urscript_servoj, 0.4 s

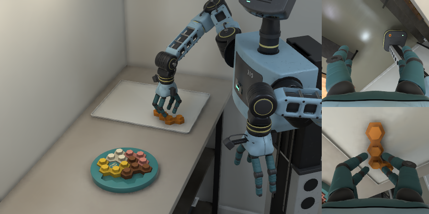R joints 68 108 -97 135 -106 66 11, 266 -394 53, 0 0 -100, -95 -31 0, 30, tips 19 -23 131, 19 23 131, -19 23 131, -19 -23 131. L joints 48 123 -28 128 -58 95 -72, 279 401 319, 0 0 -100, 0 -100 0, 112, tips 19 66 131, 19 -66 131, -19 -66 131, -19 66 131. Torso joints 778. Base. Camera 819 1384 1174, -24 -82 -51, -96 29 -1
servoj([1.1837, 1.8914, -1.6901, 2.3559, -1.8456, 1.1442, 0.2003]) # right
rq_move(187) # right
set_thumb([0.019, -0.023, 0.131]) # right
set_index([0.019, 0.023, 0.131]) # right
set_middle([-0.019, 0.023, 0.131]) # right
set_ring([-0.019, -0.023, 0.131]) # right
servoj([0.8380, 2.1432, -0.4870, 2.2289, -1.0111, 1.6616, -1.2501]) # left
rq_move(0) # left
set_thumb([0.019, 0.066, 0.131]) # left
set_index([0.019, -0.066, 0.131]) # left
set_middle([-0.019, -0.066, 0.131]) # left
set_ring([-0.019, 0.066, 0.131]) # left
set_torso([0.778])
set_base([0.000, 0.000, 0.0000])

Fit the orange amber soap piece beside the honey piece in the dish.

servoj([1.1545, 1.8556, -1.7239, 2.3271, -1.8902, 1.0933, 0.2198]) # right
set_ring([-0.019, -0.022, 0.131]) # right
set_base([0.000, 0.000, 0.0004])
